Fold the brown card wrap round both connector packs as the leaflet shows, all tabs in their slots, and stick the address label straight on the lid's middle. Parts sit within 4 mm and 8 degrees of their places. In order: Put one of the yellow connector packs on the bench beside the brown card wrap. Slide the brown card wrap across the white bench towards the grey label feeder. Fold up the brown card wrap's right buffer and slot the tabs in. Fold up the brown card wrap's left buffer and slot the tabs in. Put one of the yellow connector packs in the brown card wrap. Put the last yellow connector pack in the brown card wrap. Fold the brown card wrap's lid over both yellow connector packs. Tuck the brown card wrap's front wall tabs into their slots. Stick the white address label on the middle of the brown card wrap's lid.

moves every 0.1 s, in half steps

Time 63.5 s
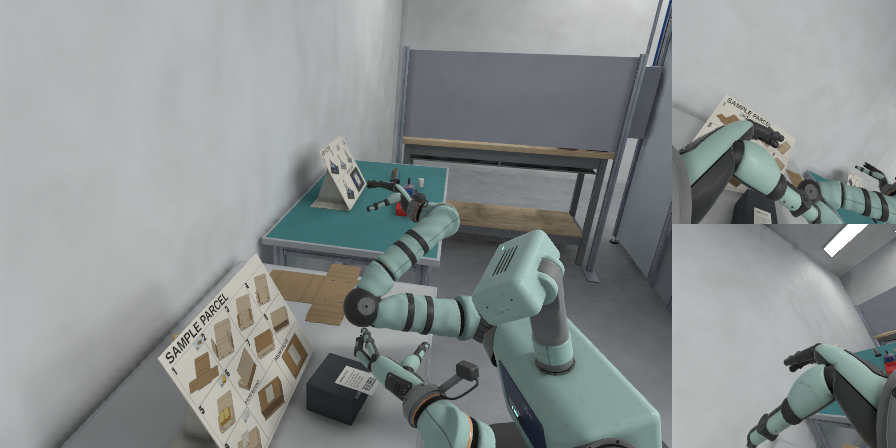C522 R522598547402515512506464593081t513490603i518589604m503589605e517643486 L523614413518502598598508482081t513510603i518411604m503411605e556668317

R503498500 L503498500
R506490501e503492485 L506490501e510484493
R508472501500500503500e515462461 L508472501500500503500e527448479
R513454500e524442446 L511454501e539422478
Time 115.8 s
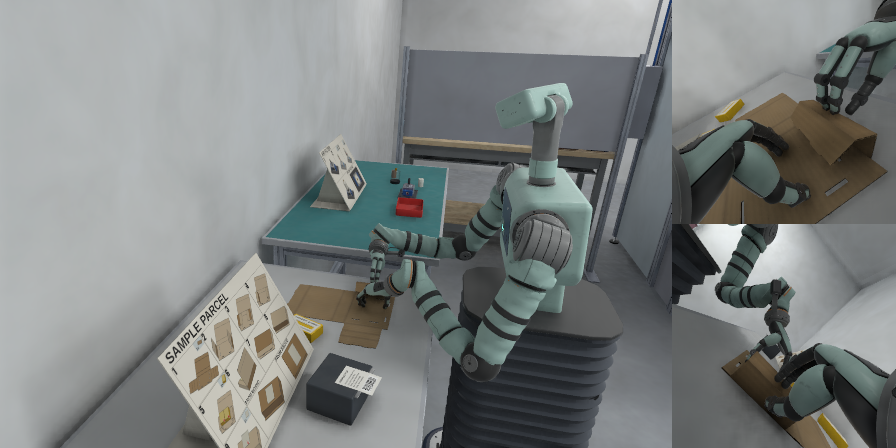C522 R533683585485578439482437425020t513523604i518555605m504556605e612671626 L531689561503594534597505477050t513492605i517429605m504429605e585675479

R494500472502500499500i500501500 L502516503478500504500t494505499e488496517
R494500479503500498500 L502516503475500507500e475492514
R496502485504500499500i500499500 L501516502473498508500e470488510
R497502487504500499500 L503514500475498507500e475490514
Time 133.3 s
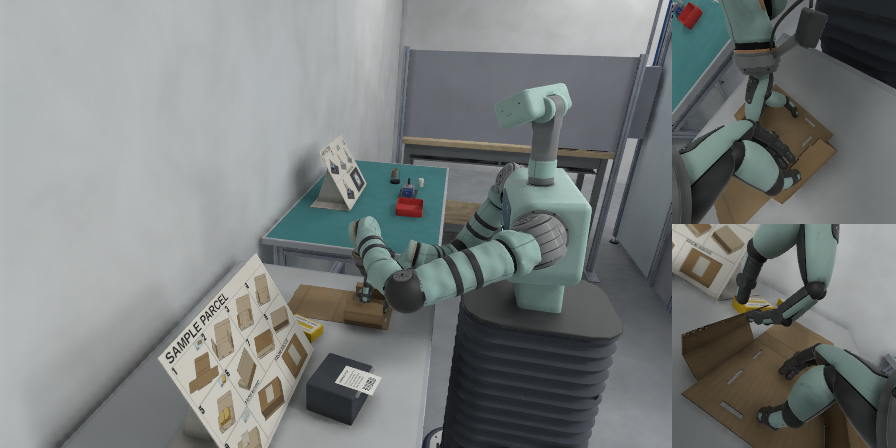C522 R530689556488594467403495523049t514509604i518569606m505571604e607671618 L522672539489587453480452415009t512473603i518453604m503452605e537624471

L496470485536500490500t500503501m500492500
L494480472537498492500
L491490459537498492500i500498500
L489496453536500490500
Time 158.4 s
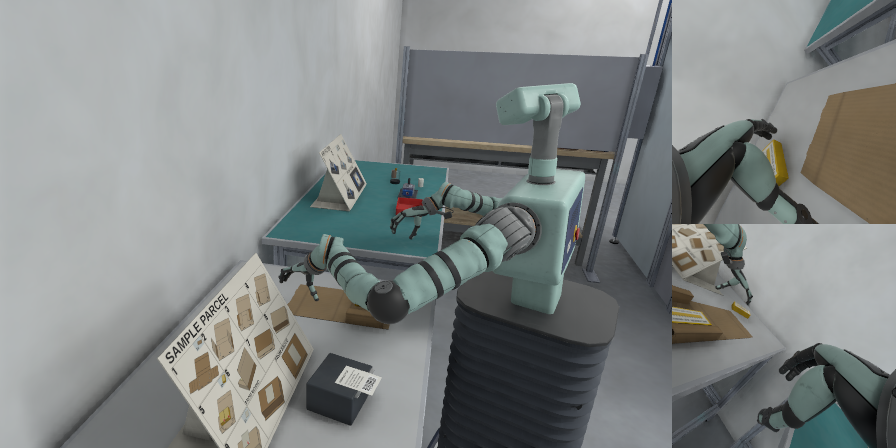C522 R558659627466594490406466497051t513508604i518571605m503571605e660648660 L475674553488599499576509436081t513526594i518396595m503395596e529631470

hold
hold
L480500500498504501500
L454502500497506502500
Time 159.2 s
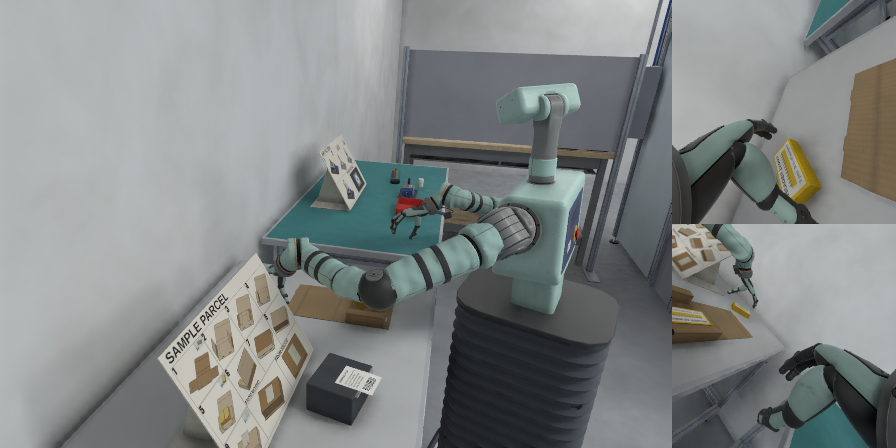C522 R558660627467594490406466497051t513508604i518571605m503571605e660648660 L453677552485599496568507427081t513526594i518396595m503395596e524629481

L430504501495510506500
L453500498496506505500
L477496500498504504500
hold
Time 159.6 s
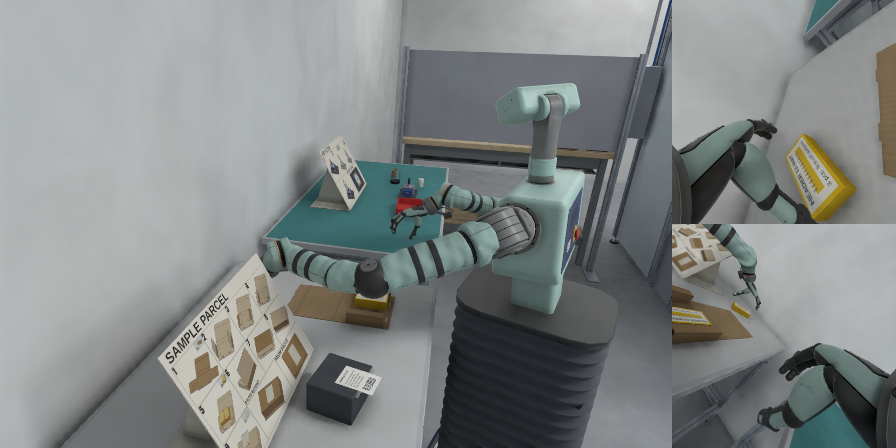C522 R558660627467594490406466497051t513508604i518571605m503571605e660648660 L444678552483598494564507424081t513526594i518396595m503395596e522628491

L502496499
hold
L502500499
L502510499
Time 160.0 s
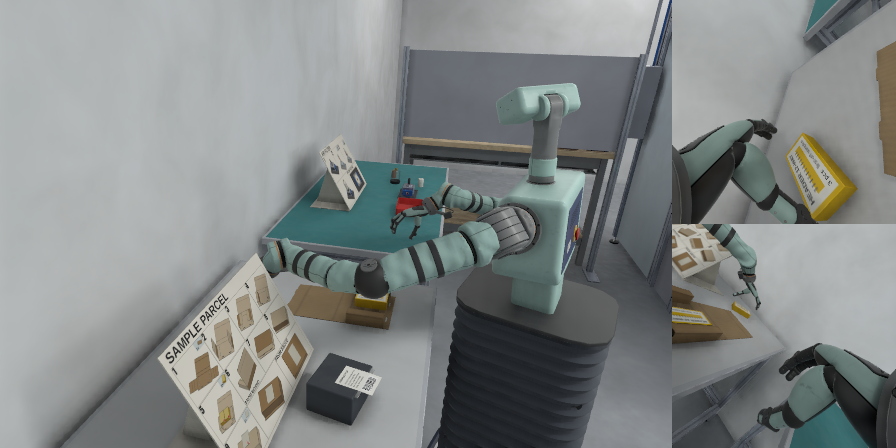C522 R558660627467594490406466497051t513508604i518571605m503571605e660648660 L443678552482598494564507424081t513526594i518396595m503395596e522628491

L502524499
L502536499
L502542499
L503534500
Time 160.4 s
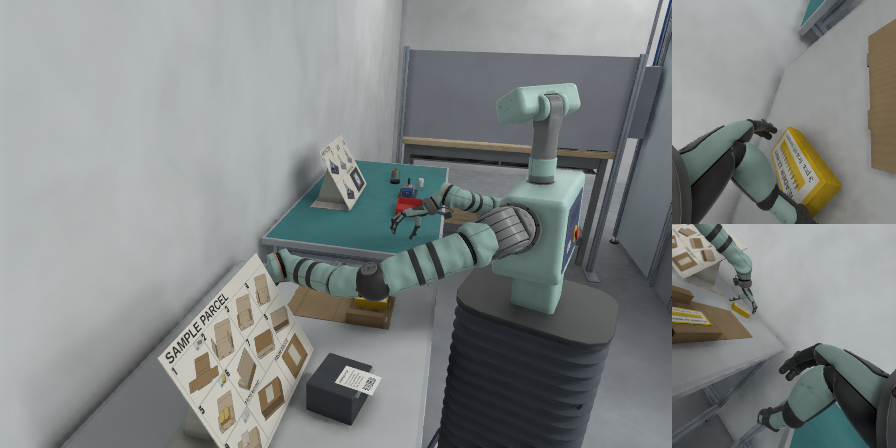C522 R558660627467594490406466497051t513508604i518571605m503571605e660648660 L443687552482598494564507424081t513526594i518396595m503395596e523632494

L503518500
L503506498
hold
hold
Lt500497502i500504503m500503502
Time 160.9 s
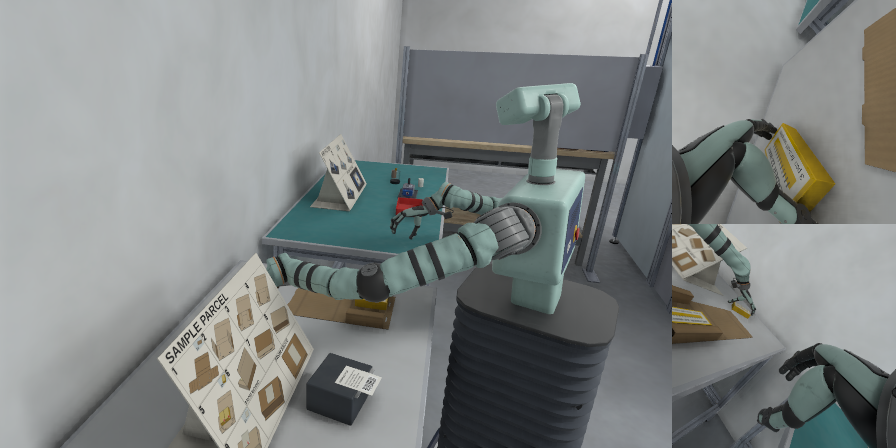C522 R558660627466594490406466497051t513508604i518571605m503571605e660648660 L443689552482598494564507424081t513526594i518396595m503395596e524633495

L503496500t500495503i500506504m500505503
Lt500495503i500506504m500505503
Li500506504m500505503
Li500506503m500504503
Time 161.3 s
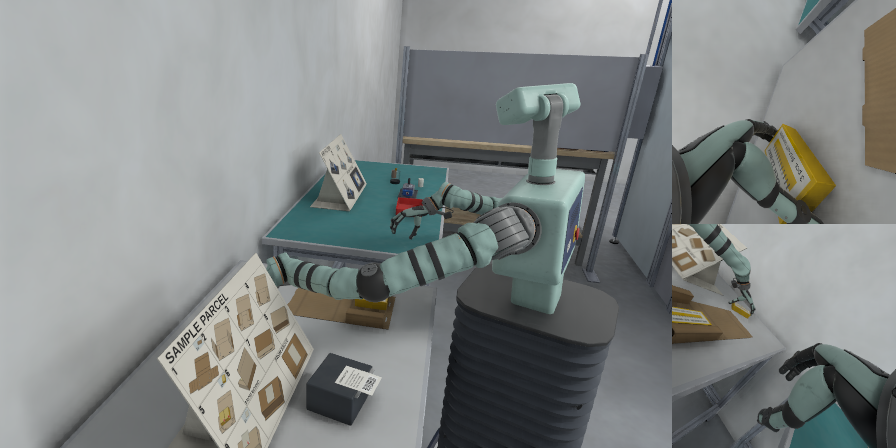C522 R558660627467594490406466497051t513508604i518571605m503571605e660648660 L443689552482598494564507424081t513521597i518402599m503401599e524633495

Lt500499501i500501500m500504503
Lt500498502i500498499m500504503
Lt500497502m500505503
Lt500496502m500505503
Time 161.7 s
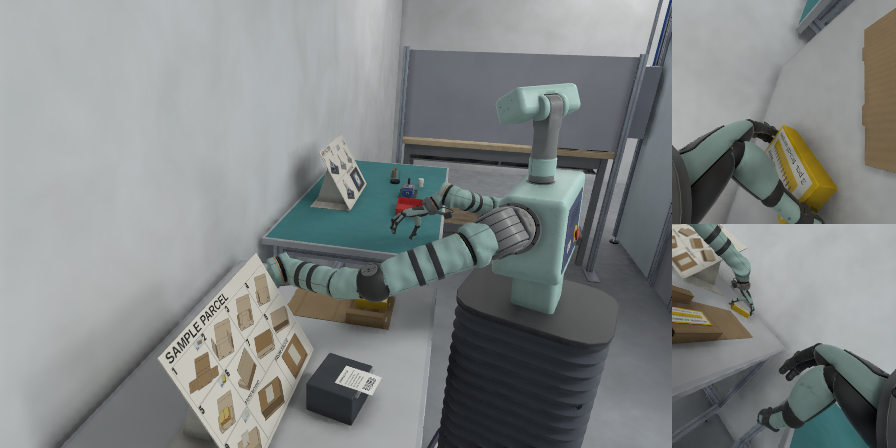C522 R558660627467594490406466497051t513508604i518571605m503571605e660648660 L443689552482598494564507424081t513518599i518401599m503406603e524633495

Lm500505503
Lt500496502m500505502
Lm500500499
Lt500496501i500506502m500503500
Lt500484504i500514505m500508501
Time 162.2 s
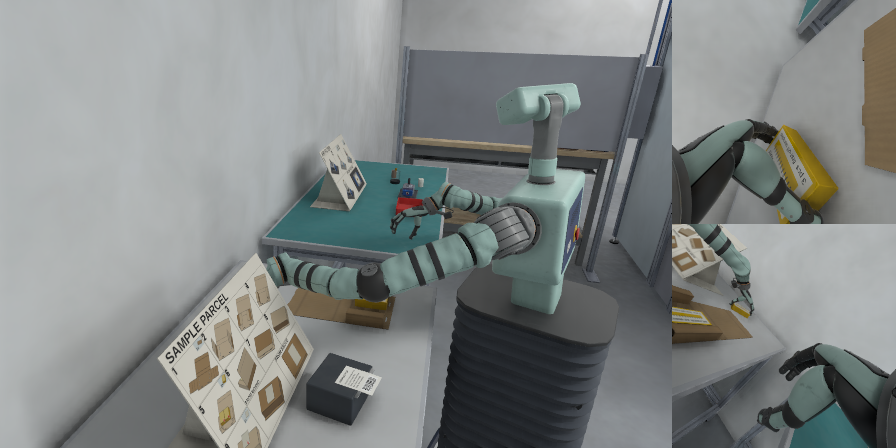C522 R558660627466594490406466497051t513508604i518571605m503571605e660648660 L443689552482598494564507424081t513515601i518402599m503407604e524633495

Lt501472504i499521506m500514502
Lt501470504i499520505m500516502
Lt501470504m500516502
Lt501470503i500518504
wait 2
L506486501
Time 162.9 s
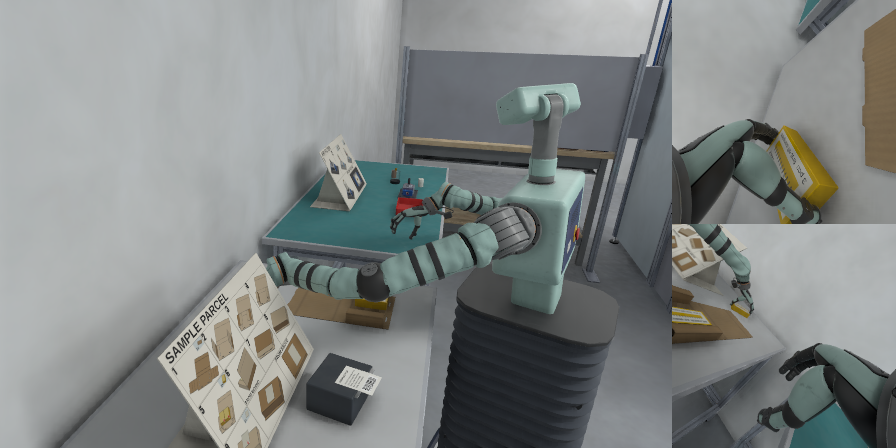C522 R558660627466594490406466497051t513508604i518571605m503571605e660648660 L443689552482598494564507424081t513511602i518409602m503410605e524633495

L511468501500498500500
L523440507
L541422514501496502500
L565438523501494502500t499471502m501516501
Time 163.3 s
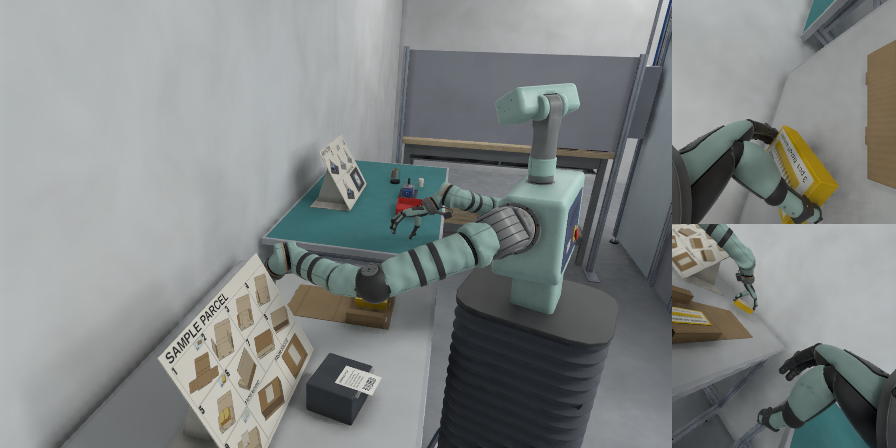C522 R558660627467594490406466497051t513508604i518571605m503571605e660648660 L448678554482598494566507425081t514510602i518408602m503409605e523629488

L586466530500492500500
L596486533500492497500
L598494536500492497500t498473502i500521505m500518502
L599498537500492500500
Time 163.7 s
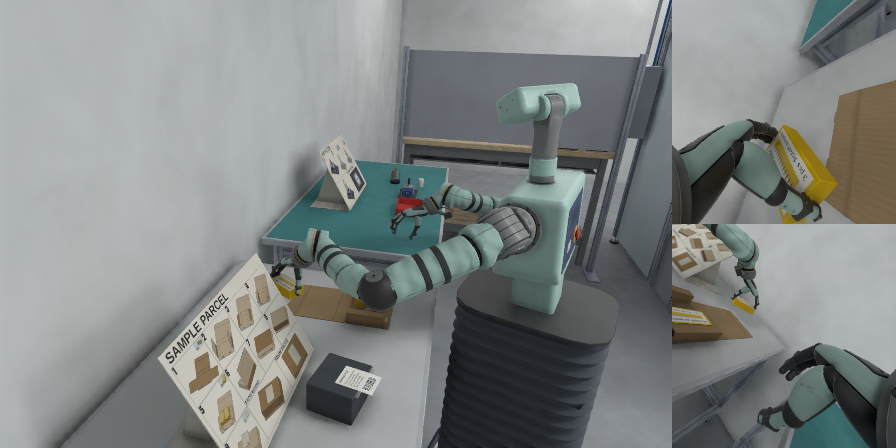C522 R558660627467594490406466497051t513508604i518571605m503571605e660648660 L467674561482598493570507429081t514509603i518406601m503407605e525631482

L599498537500492500500
L599498537500490497500t497475501m501520501
L598498536500490497500
L598498536499492498500
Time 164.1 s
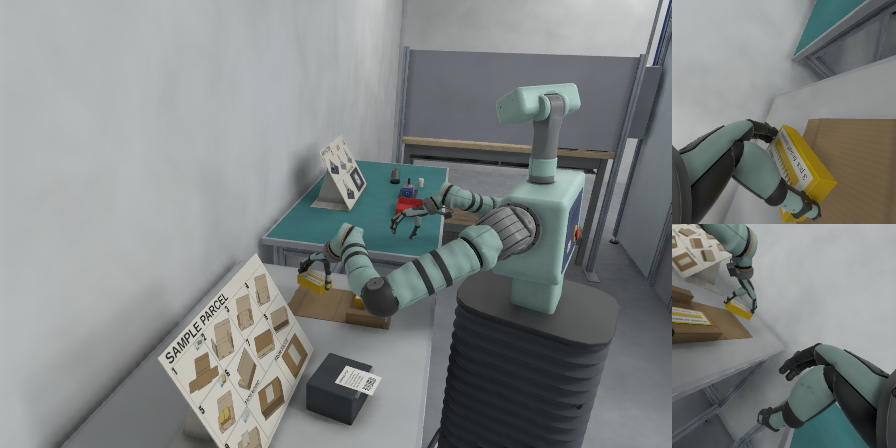C522 R558660627467594490406466497051t513508604i518571605m503571605e660648660 L488674569483598492575508435081t514508603i518405601m504407604e527637484

L599498537499492498500e508526540
L599496537500492500500i499524505m500522501
L599496537500492500500
L598498536499492498500
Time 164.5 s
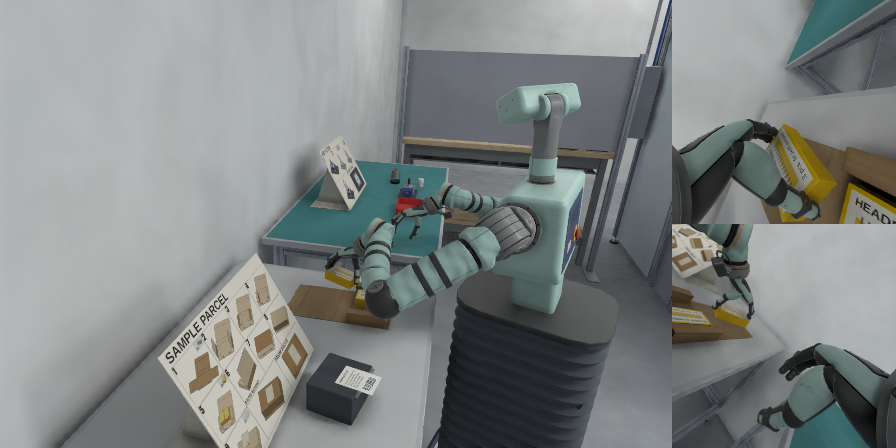C522 R558660627467594490406466497051t513508604i518571605m503571605e660648660 L510674578483598491579508439081t514508603i518405601m504407604e530644493

L598498536499490498500
L598498536500490500500
L594498534500492500500t497477501
L575500526500494500500e540534555
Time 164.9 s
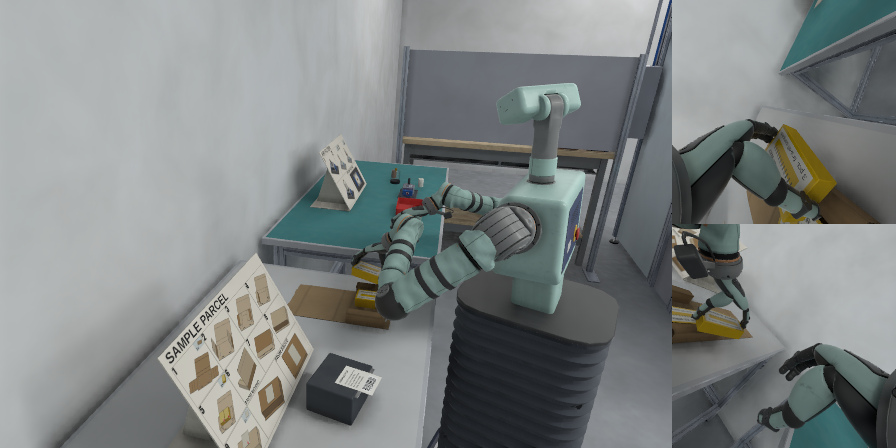C522 R558660627467594490406466497051t513508604i518571605m503571605e660648660 L530674586484598490583507445081t514508603i518405601m504407604e538654508

L552504516500496500500
L526502508
hold
hold
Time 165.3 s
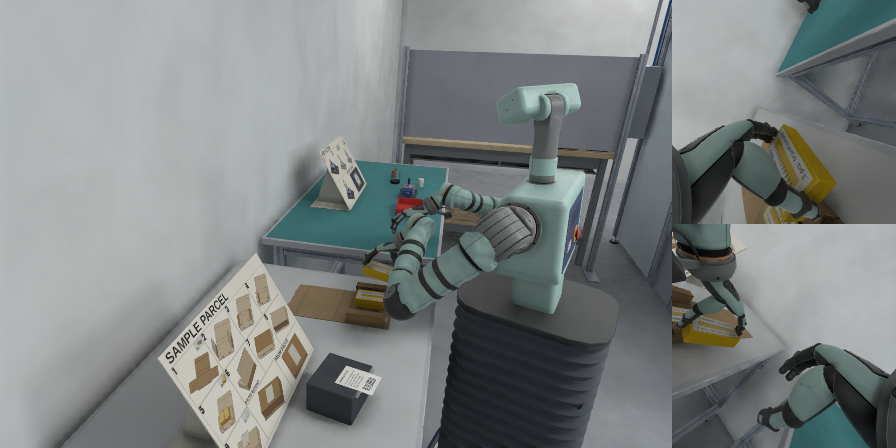C522 R558660628466594489406466497051t513508604i518571605m503571605e660648660 L537675589485598489584508447081t514508603i518405601m504407604e542657513

hold
B500500501
B500500509
Lt497478501i499525505m500523502 B501500525
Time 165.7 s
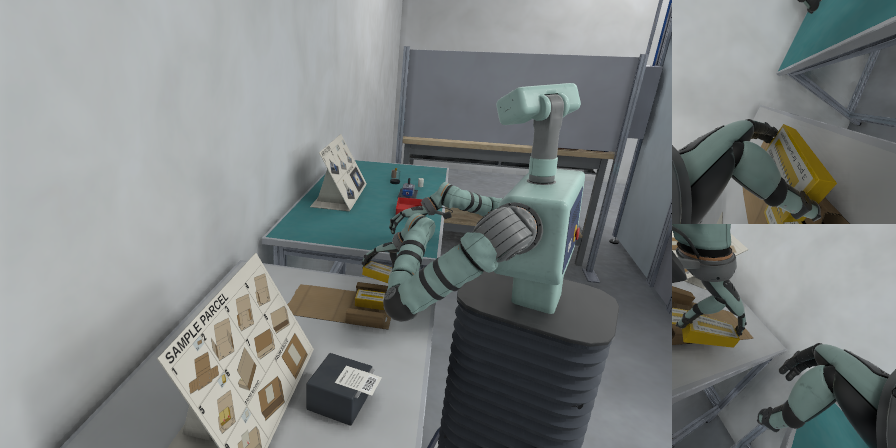C522 R557660626467594489406466495051t513508604i518571605m503571605e659648660 L536675586485598489585507448081t514508603i518405601m504407604e543657512

B502501541
B503502554
B503502562
B503501565
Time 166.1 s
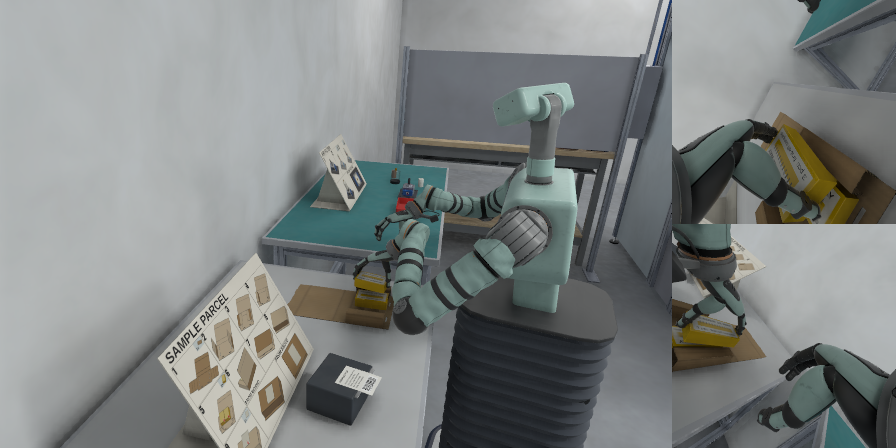C522 R542660611469594483408466479051t513508604i518571605m503571605e639648663 L529675569487598487593507464081t514508603i518405601m503407605e547657498

B503501562
B502501553
Lt496479501 B502501540
B501501523
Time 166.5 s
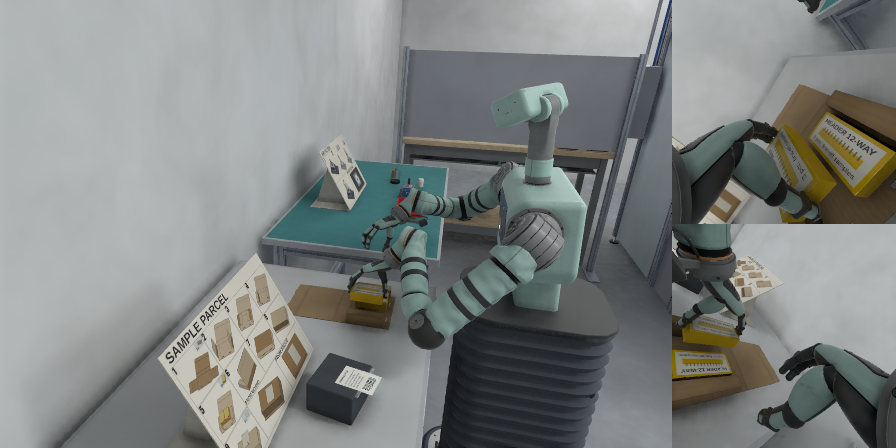C522 R532660597472594479412466466051t513508604i518571605m503571605e619648662 L525675553489598485597507477081t513508603i518405601m503407605e555657484

hold
hold
hold
L506508491500500497500 B500500500
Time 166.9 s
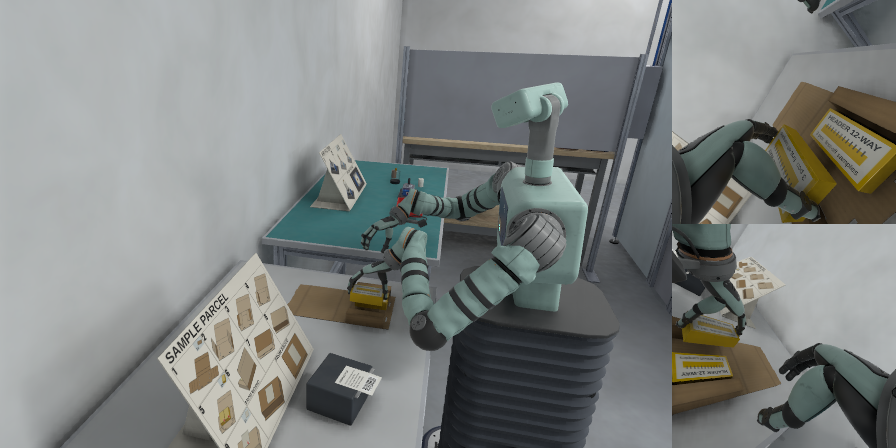C522 R532660597472594479412466466051t513508604i518571605m503571605e617648662 L525675553489598485597507478081t513508603i518405601m503407605e555657483

L507520482
L503526485
L501530492
L502528496t496480501i500526505m501524502
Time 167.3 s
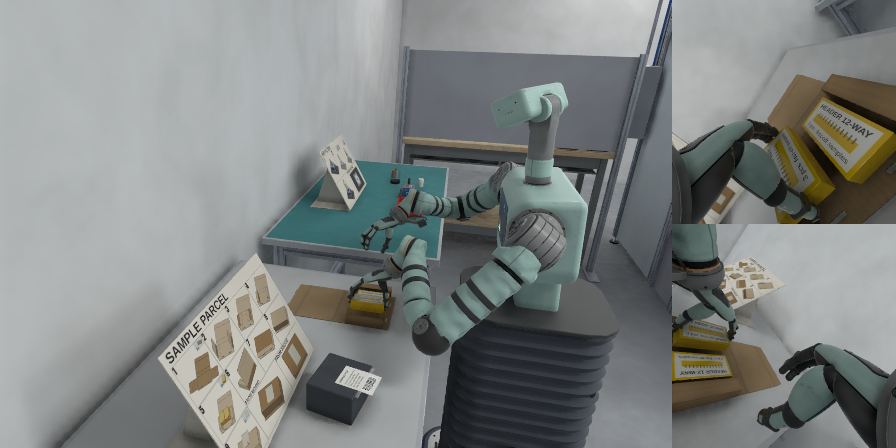C522 R532659597472594479412466466051t513508604i518571605m503571605e617648662 L526681550490598485597506478081t512508603i519406601m503406604e556658479

L503530498
L502530496502502499500
L500526493t500481502i497525505m502525502
L498520494
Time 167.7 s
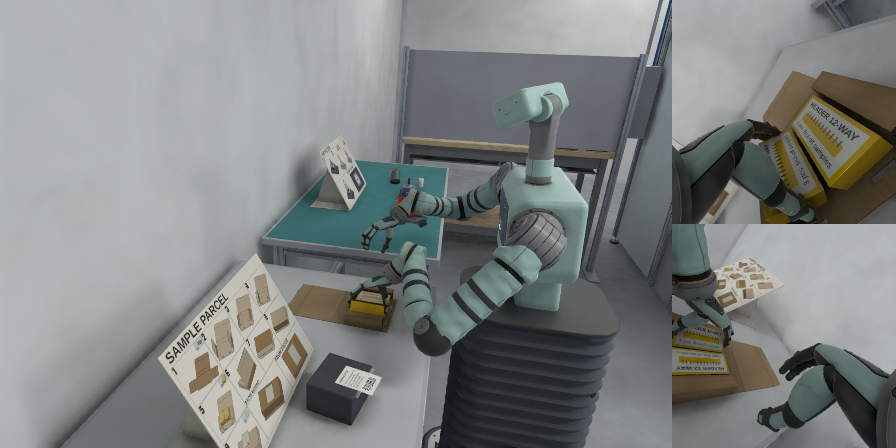C522 R532660597472594479412466466051t513508604i518571605m503571605e617648661 L526685551490598485597506477081t509509603i520407601m503406604e556658478

L499516496t501486502i497519504m501519502
Lt501495501i499506502m500506501
Lt501500501i501499500m500499500
Lt501501500i501499499m500499499
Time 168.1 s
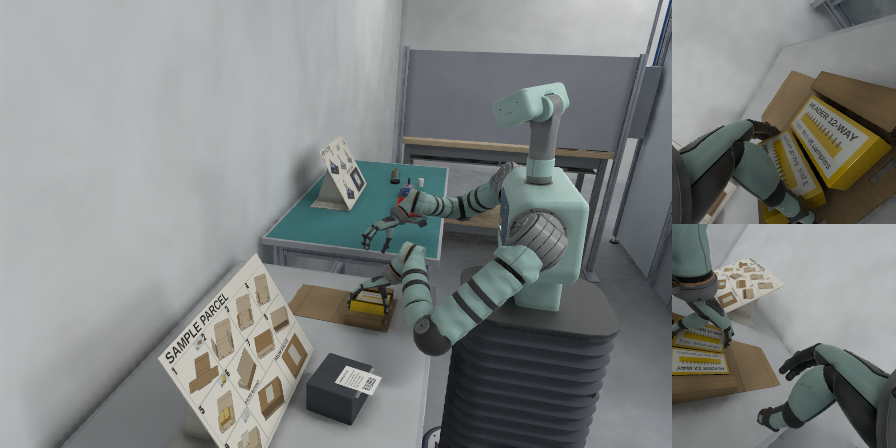C522 R532660597472594479412466466051t513508604i518571605m503571605e617648661 L526686551491598485597505477081t509512602i520404600m502404604e556657478

Lt501501500i501499499m500499499
Lt501498501i500499499m500499499
Lt501500500i499495497m500496497
Lt502507496i498488490m501491492
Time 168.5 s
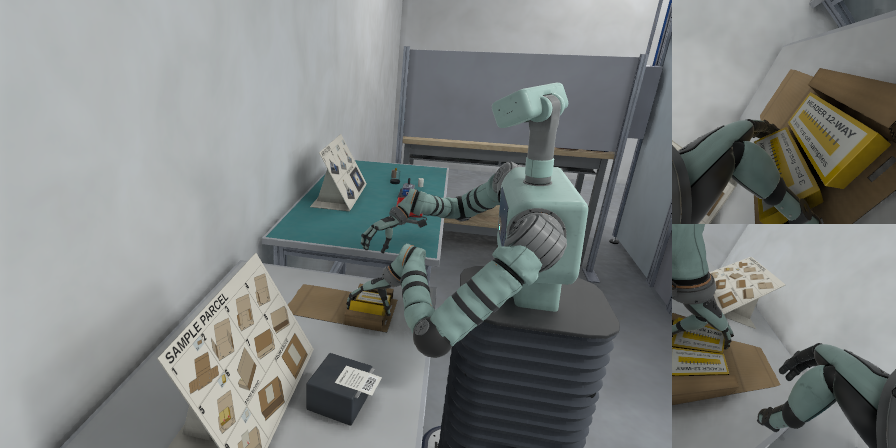C522 R532660597472594479412466466051t513508604i518571605m503571605e617648661 L526687550491598485597505477081t510517600i521400597m503401601e556658478

Lt506509493i497486488m501491491
Lt502509493i498491493m501496496
L503494498t500504496i499499499m500502501
L503478498t499499500i499504504e495494504
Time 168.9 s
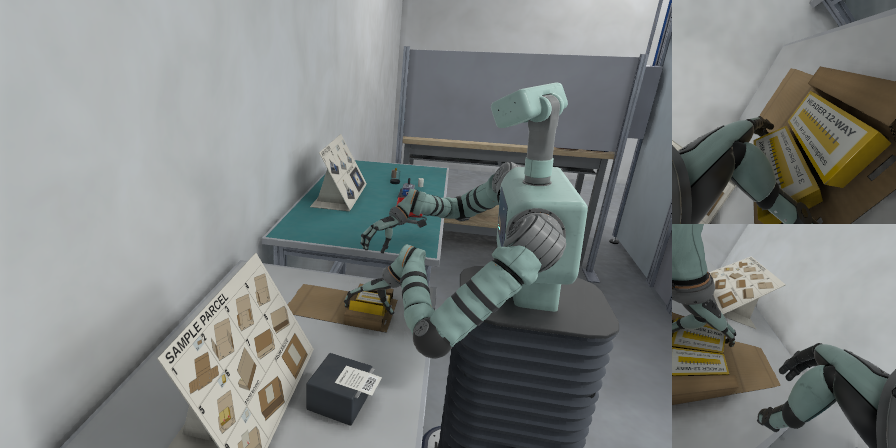C522 R532660597472594479412466466051t513508604i518571605m503571605e617648662 L526687550491598485597506477081t513526594i518390589m503396596e557658477

L502462499i500506505e493494508
L502452499t500497502i500505505m500501501e495498514
L502450499i500505504e498502514
L502466499i500505504e499500511
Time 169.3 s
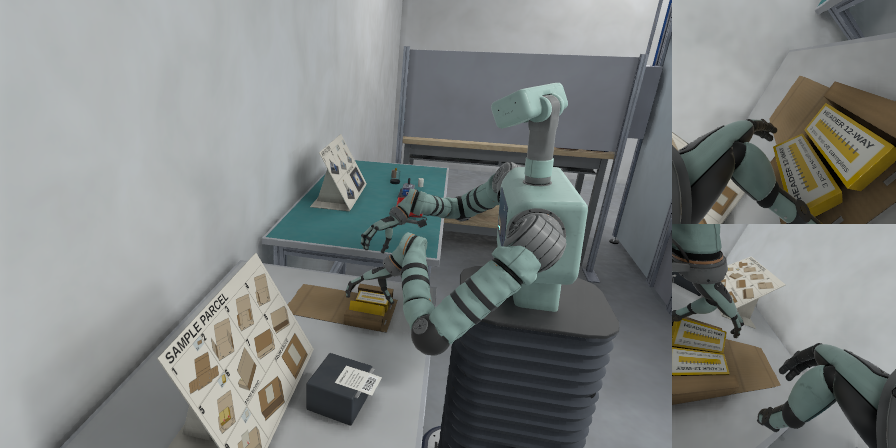C522 R532660597472594479412466466051t513508604i518571605m503571605e617648662 L526678550491599486597506477081t513523596i518395595m503398598e556657479

hold
Li500502501
hold
hold
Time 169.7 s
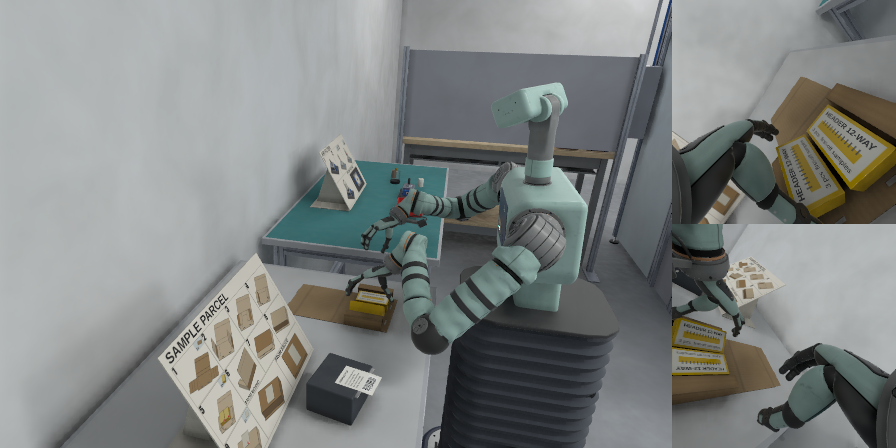C522 R532660597472594479412466466051t513508604i518571605m503571605e617648662 L526677550491598485597506477081t513522596i518399597m503398598e556657480

Lt500499501i500501502m500501501
Lt501496503i500505504m500504503
Lt501492505i500510506m500508505
Lt501490506i500511506m500510506
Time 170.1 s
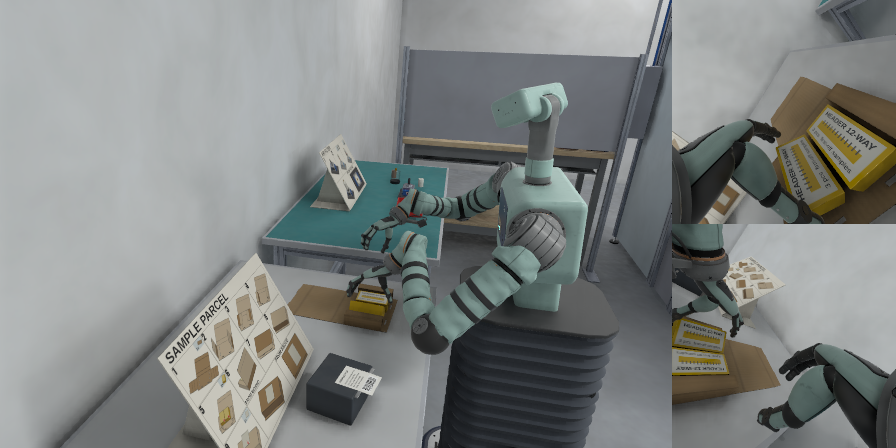C522 R532660597472594479412466466051t513508604i518571605m503571605e617648662 L526677550491598485597506477081t513517600i518405601m503403601e556657480

Lt500492505m500509505
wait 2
Lt499499500
hold
Lt500502499i500497498m500498499
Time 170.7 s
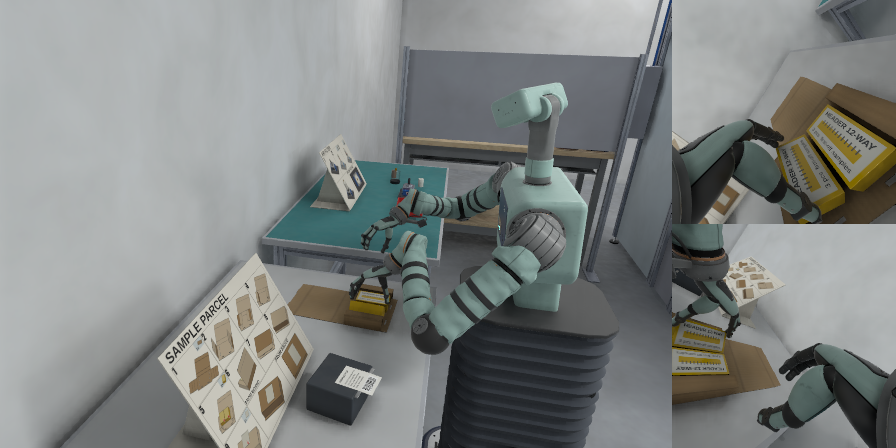C522 R532660597472594479412466466051t513508604i518571605m503571605e617648662 L526677550491598485597506477081t513510603i518411604m503410605e556657480

Lt500510495i500489494m500493496
Lt500516491i500483490m500487492
Lt499517488i500482488m500485490
Li500486489m500485489
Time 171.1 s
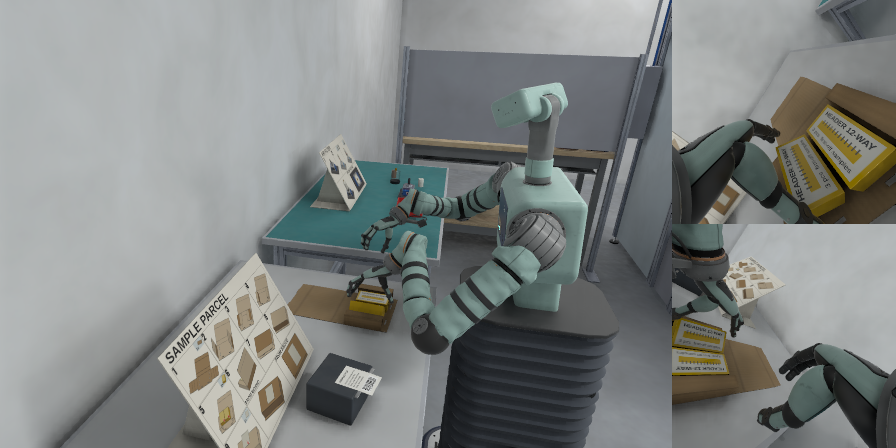C522 R532660597472594479412466466051t513508604i518571605m503571605e617648662 L526677550491598485597506477081t513525596i518399598m503399598e556657480

Lt500506494i500490491
Lt500503497i500494493
Li500498497
L502498499498500501500t500498502i500506504m500503503
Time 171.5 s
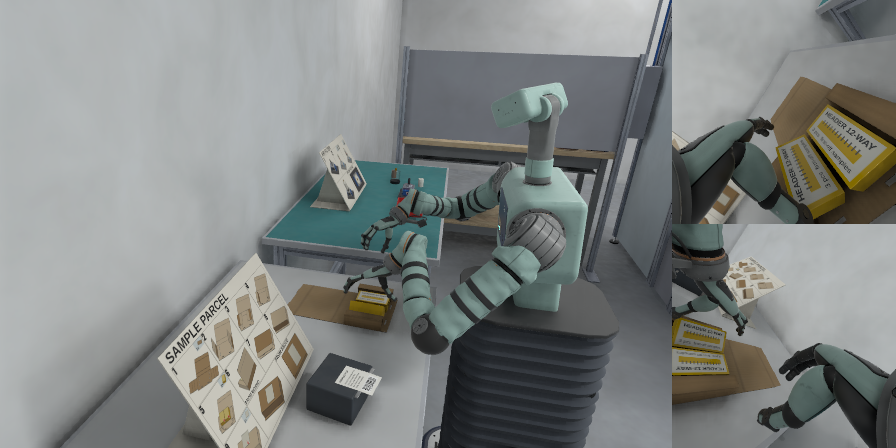C522 R532660597472594479412466466051t513508604i518571605m503571605e617648662 L526677550491598485597506477081t512531590i518389589m503390591e556657480

L503500498494502502500t500496504m500505504
L502504496488504504500m500505504
L502516496485506507500i500501500m500501501
L502528496485506507500t500496502i500504502m500502501
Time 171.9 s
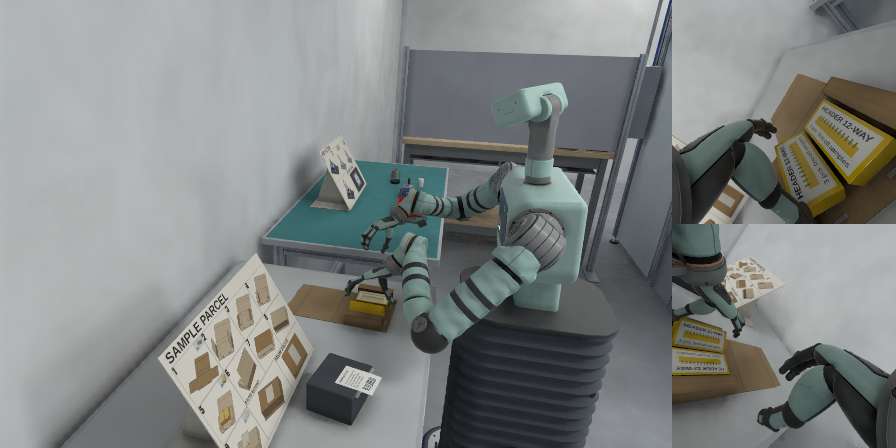C522 R532660597472594479412466466051t513508604i518571605m503571605e617648662 L526679550487597478596507474081t512527593i518395594m503394595e556657481

L502528496490504503500t500501499i500500501m500501501
L502522496t500499500i500501501m500502501
L503512498t500492505i500506503m500505502
Lt500499500i500501500m500501500
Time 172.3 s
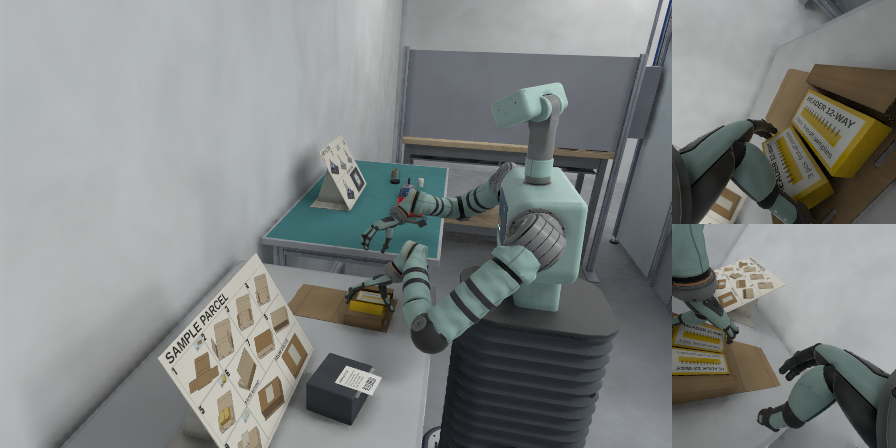C522 R532660597472594479412466466051t513508604i518571605m503571605e617648662 L526685549486595473596507472081t513525594i517398596m503396596e556657480

Lt500495503i500504502m500502501
Lt500502499i500499500m500500501
Lt500500501i500502502m500503503
Lt500500501m500503503
Lt500498502i500503503m500504504
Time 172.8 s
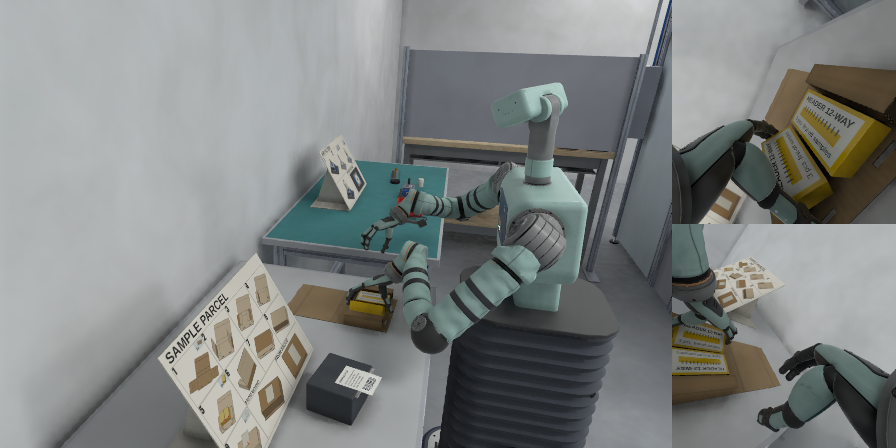C522 R532660597472594479412466466051t513508604i518571605m503571605e617648662 L526685549486595473596506472081t513523597i517400597m503399599e556657480

Lt500496502i500499499m500505503
Lt500495502i500499499m500505503
Lt500496502m500506503
Lm500501500
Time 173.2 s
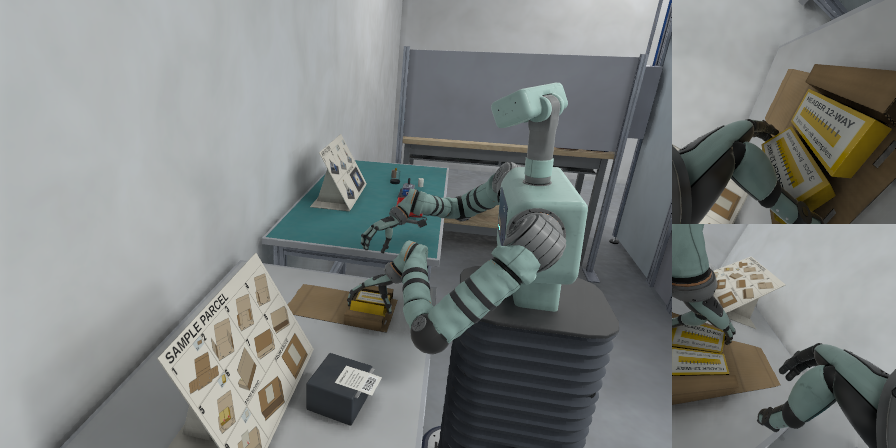C522 R532660597472594479412466466051t513508604i518571605m503571605e617648662 L526685549486595474596506472081t513518599i518400597m503403602e556657480

Lt500498501i500499500m500499499
Lt500498501
hold
Lt500498501
Lt500498501
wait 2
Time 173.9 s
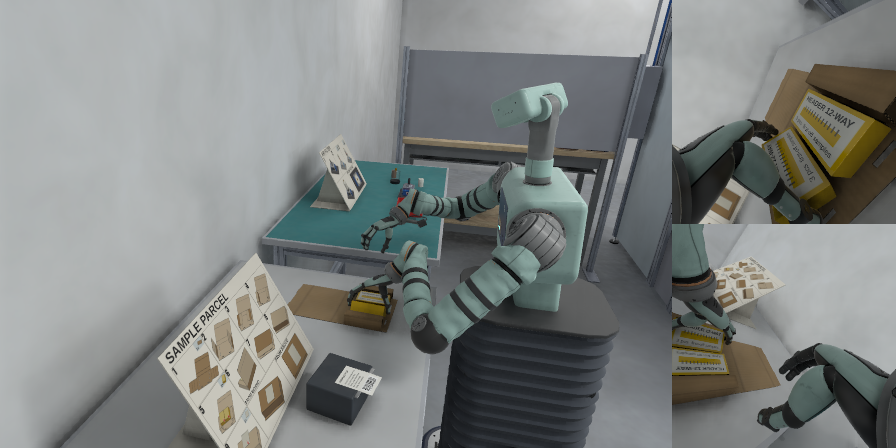C522 R532660597472594479412466466051t513508604i518571605m503571605e617648662 L526685549486595473596506472081t512514601i518398597m503403601e556657480

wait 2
Lt500499501
Lt500499500i500505502m500501500
Lt500493502i500509504m500504501
hold
Lt500491502i500507503m500505502
Lt500492502m500505502
Lt500491502i500506503m500505502
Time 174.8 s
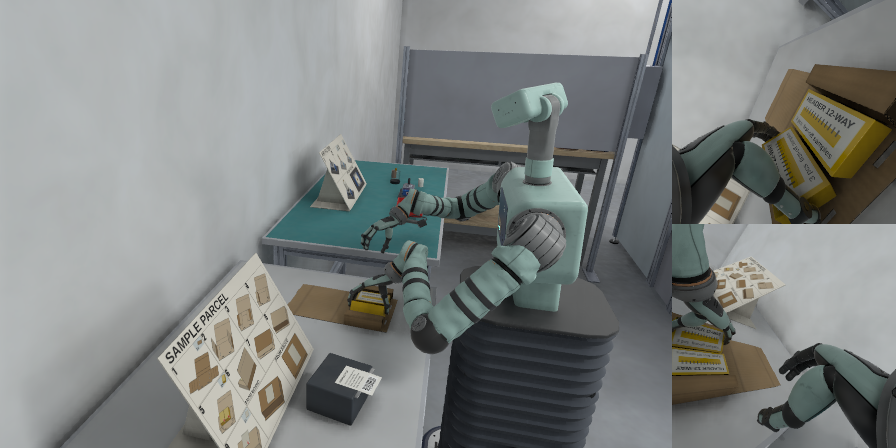C522 R532660597472594479412466466051t513508604i518571605m503571605e617648662 L526685549486595474596507472081t512511602i518405600m503405602e556657480

Lt500490502m500506501
Lt500489502i500508503m500506501
Lt500487503i500509503m500507502
Lt500486503i500510503m500507502
Lt500485503m500508502
L500498497500500500500t500483503i500510503
Lt500481503i499511504m500508502
L502496499502500499500
L503494500504500499500t500479503i499512504m500509502
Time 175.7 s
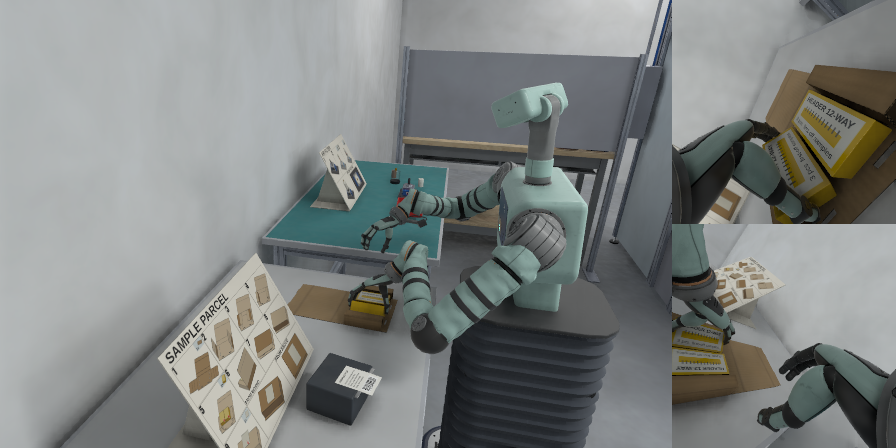C522 R532660597472594479412466466051t513508604i518571605m503571605e617648662 L526684549486596474596507472081t513509603i517405601m503406603e555657480

L501492502513500497500e491488484
L502492499522500493500t500478503i500514504m501510501
L502494496528500491500t500476502i500515504m501511501
L501496494533500490500
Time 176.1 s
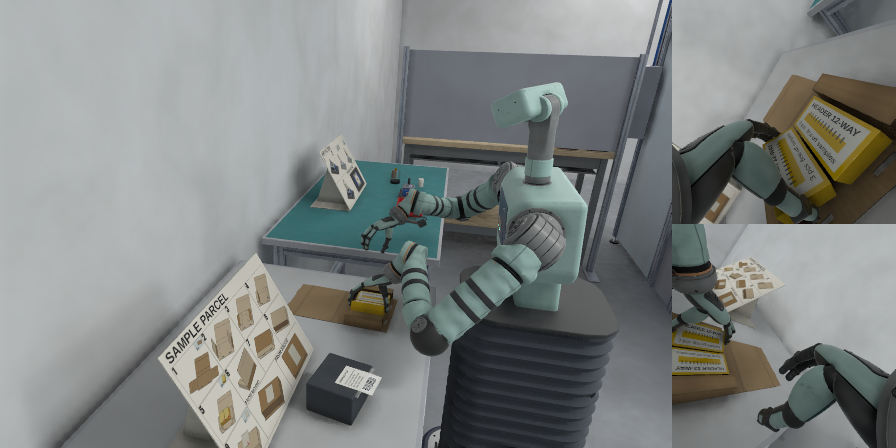C522 R532660597472594479412466466051t513508604i518571605m503571605e617648662 L526684550490599488596507473081t512509603i518406601m504406603e554655475

L501496494534500489500t501474502i499516504
L501498494534500489500t500474502i499518505m500513502
L498500494533500490500
L500502493533500490500t500473501i499521505m500515502e512490450
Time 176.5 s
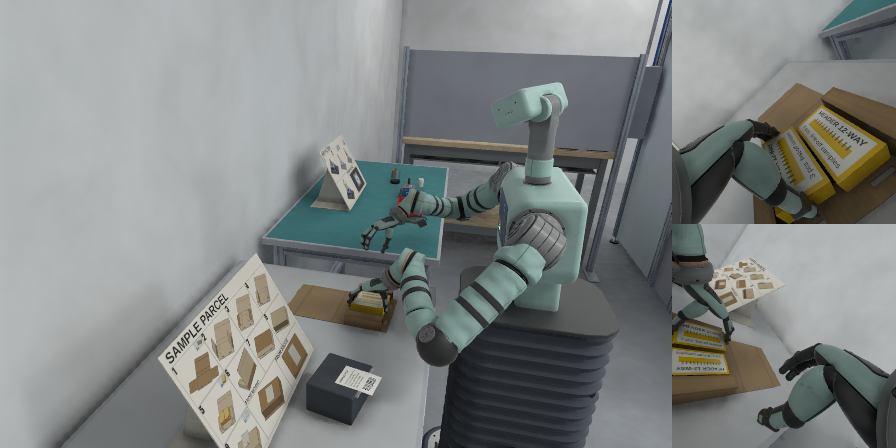C522 R532660597472594479412466466051t513508604i518571605m503571605e617648662 L526684550498599514597506475081t513507603i518404600m503405603e557653464

L501502494530500493500t500472501
L501500494525500493500
L502500496515500496500
L502498499
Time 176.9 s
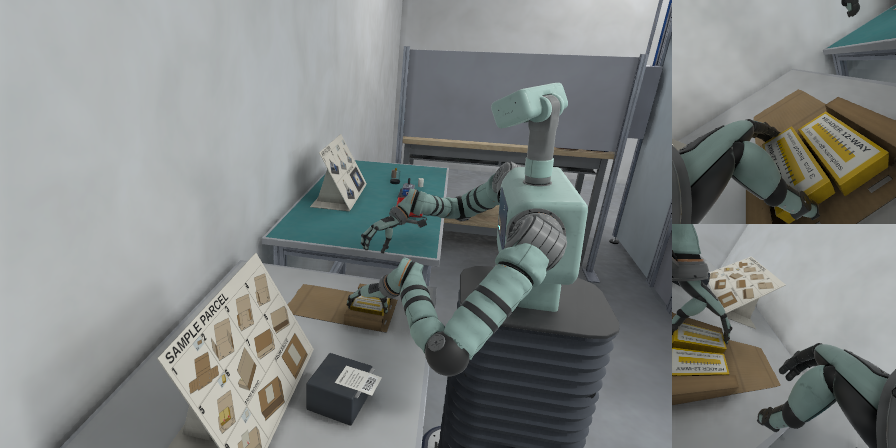C522 R532660596472594479412466466051t513508604i518571605m503571605e617648662 L526685549502595530597505476081t513507604i518404600m503405603e560652456

hold
hold
L500502497500502500500
L500506493
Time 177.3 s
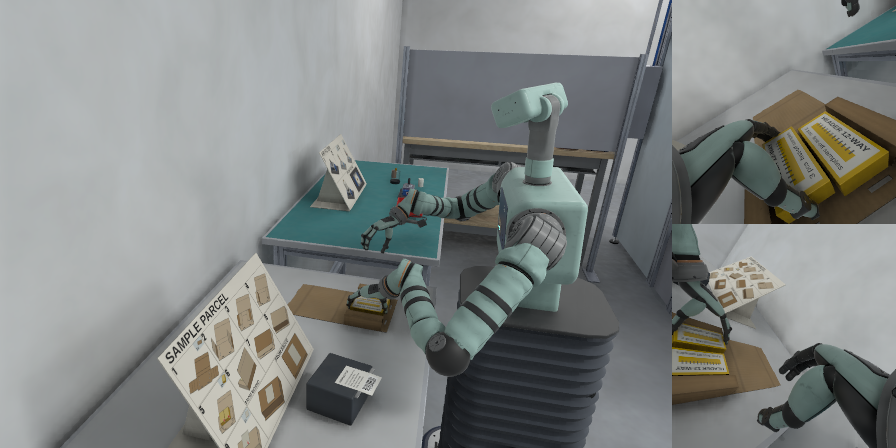C522 R532660597472594479412466466051t513508604i518571605m503571605e617648662 L526685549502595531597506475081t513507604i518404600m503405602e560652456

L501508494
L500508497
L502506499
L502502499t499479502i500516505m501512502
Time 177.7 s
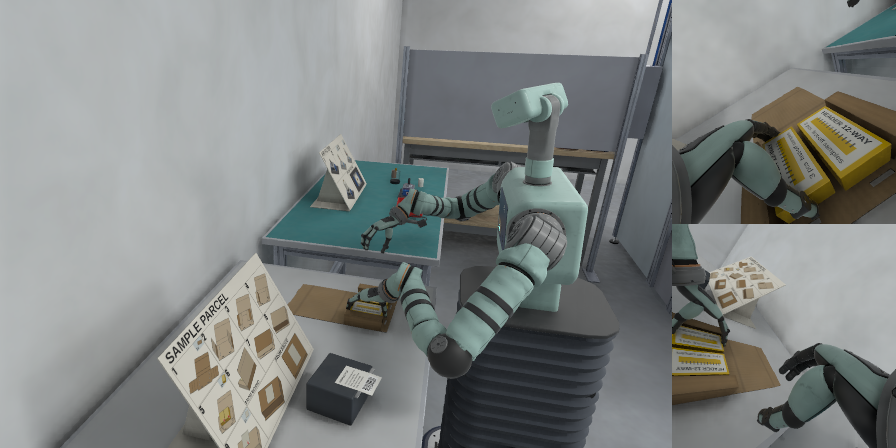C522 R532660596472594479412466466051t513508604i518571605m503571605e617648662 L526687549503595531597506475081t513507604i518404600m503405602e561653455

L502500499t500493501i500505502m500504501
Lt500501500i500499500m500499500
Lt500501500i500499499m500499499
Lt500502500i500499499m500499499
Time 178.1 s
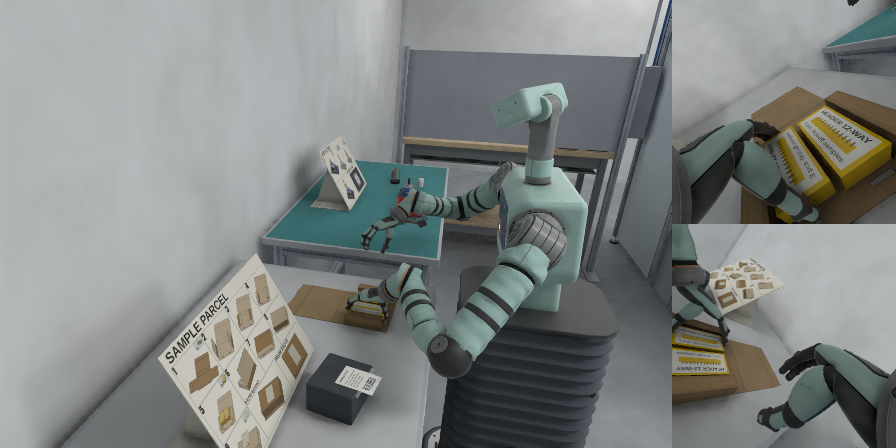C522 R532660596472594479412466466051t513508604i518571605m503571605e617648662 L526688549503595531597506475081t513510603i518402599m503403602e561653455

Lt500501500i500499498m500498498
Lt500504499i500495496m500495496
Lt500511494i500488490m500489491
Lt500518488i500489492m500489491
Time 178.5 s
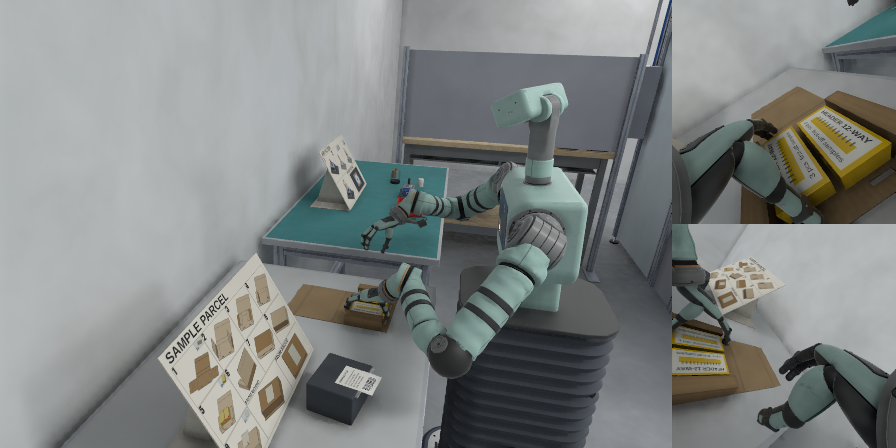C522 R532660596472594479412466466051t513508604i518571605m503571605e617648662 L526688549503595531597506475081t513518600i518394593m503395596e561653455

Li500493495m500494495
Lt498506495i500499500m500499500
Lt499499500i500502502m500503503
Lt500497502i500504503m500504503
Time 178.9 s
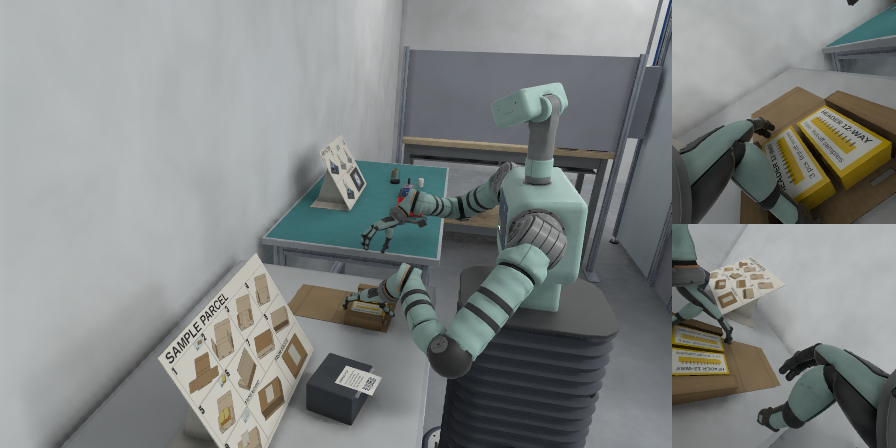C522 R532660597472594479412466466051t513508604i518571605m503571605e617648662 L526688549502595531597506475081t512528593i518391591m503393594e561653455

Li500504503
Li500504503
hold
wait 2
L503496500
